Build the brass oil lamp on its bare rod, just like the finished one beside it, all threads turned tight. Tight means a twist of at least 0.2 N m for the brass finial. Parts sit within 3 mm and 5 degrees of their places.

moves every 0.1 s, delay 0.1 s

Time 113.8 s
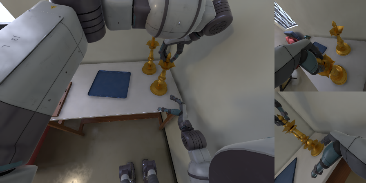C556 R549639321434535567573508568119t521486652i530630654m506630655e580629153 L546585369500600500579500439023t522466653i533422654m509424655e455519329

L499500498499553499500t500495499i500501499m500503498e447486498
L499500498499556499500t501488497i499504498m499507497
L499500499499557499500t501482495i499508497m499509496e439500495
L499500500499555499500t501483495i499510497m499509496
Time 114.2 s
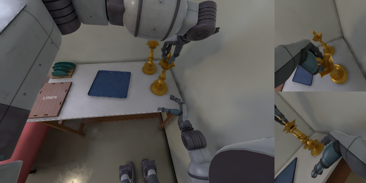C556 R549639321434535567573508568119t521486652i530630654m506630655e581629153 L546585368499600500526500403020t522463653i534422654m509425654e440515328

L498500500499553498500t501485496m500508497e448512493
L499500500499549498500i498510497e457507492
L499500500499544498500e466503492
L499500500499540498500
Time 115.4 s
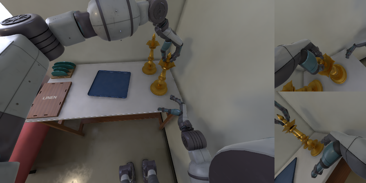C556 R549639320434535566573508568119t521486652i530630654m506630655e580629152 L546585369500600501400500495017t522462652i534422654m509426654e417539326

Lt500486496
Lt500490497i499507498m500505498
Lt500494499i499504499m500503499
Lt501499500i500501500m500501500
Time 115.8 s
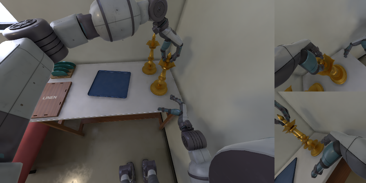C556 R549639320434535567573508568119t521486652i530630654m506630655e580629153 L546585369501600500400501501018t521462652i534422654m509427654e418540327

L500499498500499501500t501500500i500499500m500499500
Li500499500
L500500499500493500500t501500500i500499500m500499500
L499500499499479500500t500501500i500499500m500499500
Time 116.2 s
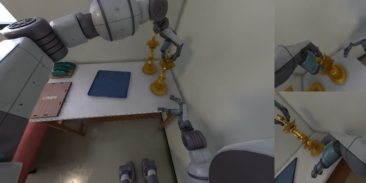C556 R549639320434535567573508568119t521486652i530630654m506630655e580629153 L546585369500600501400500499021t522464653i534421655m509425654e418540327

L497500498500468500500t500504500i500496500m500496500
L498500498500463500500t500506500i500495500m500491500e487486496
L499500498501462500500t500504500i500496500m500490499e495505498
L500501499501462500500t500501500m500492499
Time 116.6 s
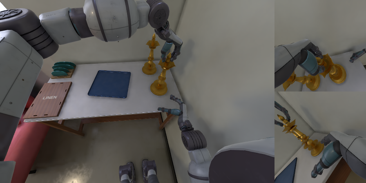C556 R549639321434535567573508568119t521486652i530630654m506630655e581629153 L545585368500600500413499451033t521469653i534416655m509416654e413536326

L501500500501460500500m500498500
L501499500501458500500m500502501
L502499499501455500500
L503499499501451501500
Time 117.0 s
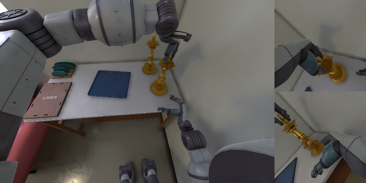C556 R549639321434535567573508568119t521486652i530630654m506630655e580629153 L546585368501600499453499411033t522469653i534415655m509415655e418534327

L503500500501447501500e548490510
L503500501501444501500
L503500500501442502500e562483506
L503499500501441502500e565474502
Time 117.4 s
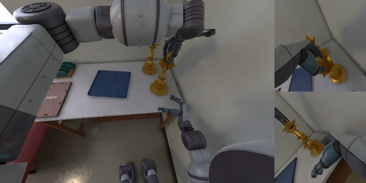C556 R549639320434535567573508568119t521486652i530630654m506630655e580629153 L546585368502600498518498402033t522469653i534415655m509415655e432532330

L502497502502443502500e563466498
L500499502501448502500e554482497
L499498503501457502500e542489496
L499500502501474502500
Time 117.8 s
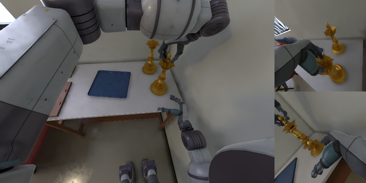C556 R549639321434535567573508568119t521486652i530630654m506630655e580629153 L547585369501600499584498446033t522469653i534415655m509415655e459522329

L499499502
hold
hold
Lt500499500i500502500m500503500
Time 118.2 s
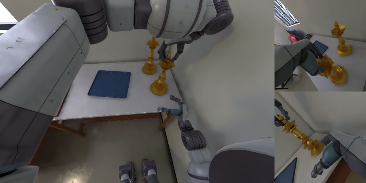C556 R549639321434535567573508568119t521486652i530630654m506630655e580629153 L546585369500600500589500454033t522469653i534415655m509415655e462522329

L500501500500501500500t500496500i500505500m500506500
Li500505500
L500501500500501500500t500496500i500505500m500506500
L500500500500501500500t500497500i500505500m500506500
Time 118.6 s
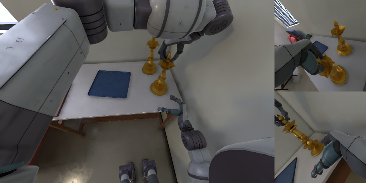C556 R549639320434535567573508568119t521486652i530630654m506630655e580629153 L546585369500600500588500453025t522465653i534420655m509421655e461522329

L500500500500504500500t499500500i500505500m500506500
L500500499499518500500t500502500i500506500m500500499e486490500
L501501498499534500500i500506500
L500500498500547499500t500497499i499502499m500504498e458484500
